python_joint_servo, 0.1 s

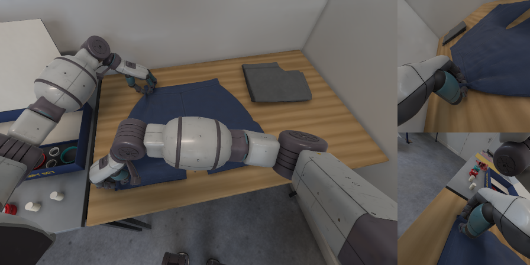R joints 74 5 -90 108 59 -62 -12, 314 321 20, -1 -1 -100, -36 93 0, 18, tips 21 42 151, 30 78 153, 6 81 154. L joints 55 43 -24 77 83 -76 -63, 745 371 20, 3 -4 -100, -37 93 -5, 3, tips 24 -53 146, 30 -74 151, 6 -80 151. Torso joints 478. Base. Head 10 58. Camera 184 12 646, 52 9 -85, 17 -98 0
right.servo_j([1.287, 0.084, -1.572, 1.890, 1.033, -1.086, -0.201])
right.gripper.move(0.018)
right.move_thumb(0.021, 0.042, 0.151)
right.move_index(0.030, 0.078, 0.153)
right.move_middle(0.006, 0.081, 0.154)
left.servo_j([0.952, 0.754, -0.410, 1.350, 1.453, -1.327, -1.100])
left.gripper.move(0.003)
left.move_thumb(0.024, -0.053, 0.146)
left.move_index(0.030, -0.074, 0.151)
left.move_middle(0.006, -0.080, 0.151)
torso.move(0.478)
base.move(0.000, 0.000, 0.000)
head.move(0.175, 1.020)

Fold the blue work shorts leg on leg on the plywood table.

right.servo_j([1.285, 0.087, -1.572, 1.888, 1.035, -1.082, -0.206])
right.gripper.move(0.000)
right.move_thumb(0.025, 0.070, 0.141)
right.move_index(0.030, 0.060, 0.147)
right.move_middle(0.006, 0.071, 0.150)
left.servo_j([0.954, 0.750, -0.412, 1.349, 1.450, -1.325, -1.098])
left.gripper.move(0.000)
left.move_thumb(0.025, -0.064, 0.142)
left.move_index(0.030, -0.064, 0.148)
left.move_middle(0.006, -0.073, 0.150)
head.move(0.174, 1.020)
